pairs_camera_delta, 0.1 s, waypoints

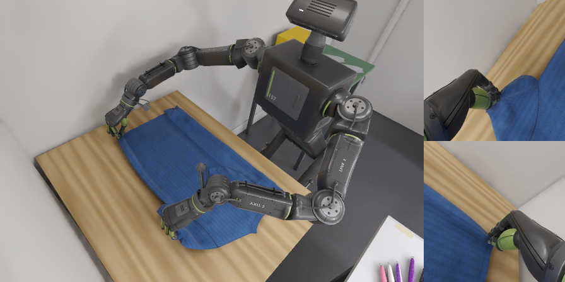R -397 -25 1119, -15 73 67, -72 39 -57, 0, tips 15 38 125, 21 51 126, 2 52 126, -13 47 122, -28 49 109. L -121 265 822, -18 69 70, 94 -8 33, 0, tips 14 -41 124, 22 -50 126, 5 -50 124, -13 -47 122, -27 -49 109. Base. Camera 875, 6 -67 -74

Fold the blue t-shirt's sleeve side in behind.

R: position x=+11 y=-17 z=-4 rotation rx=-3.3 ry=-2.8 rz=+2.4 grip=+1 thumb thumb_x=+6 thumb_y=+45 thumb_z=-26 index index_x=-3 index_y=-27 index_z=-14 middle middle_x=+3 middle_y=-13 middle_z=-6 ring ring_x=+0 ring_y=+0 ring_z=+0 little little_x=+0 little_y=+0 little_z=+0 | L: position x=+32 y=-34 z=-7 rotation rx=-1.2 ry=-5.0 rz=+1.1 thumb thumb_x=+7 thumb_y=-40 thumb_z=-24 index index_x=-4 index_y=+24 index_z=-12 middle middle_x=+0 middle_y=+10 middle_z=-6 ring ring_x=+0 ring_y=+0 ring_z=+0 little little_x=-1 little_y=+0 little_z=+0 | base forward=+0 left=+0 turn_left=+0.0
